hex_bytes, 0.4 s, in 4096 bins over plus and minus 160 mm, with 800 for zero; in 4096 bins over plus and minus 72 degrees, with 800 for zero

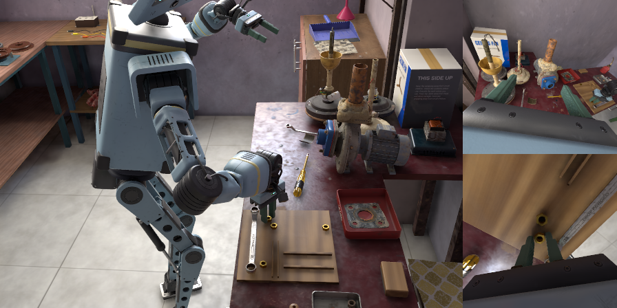R 60 986 1127, 0 100 0, -74 0 -67, 24. L 110 593 1706, 79 39 -48, -52 0 -85, 90. Base. Camera 1773, -3 55 83, 100 6 0

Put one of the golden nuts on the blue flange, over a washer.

8048047B1800800800FFF8008008008008008002E8800800800
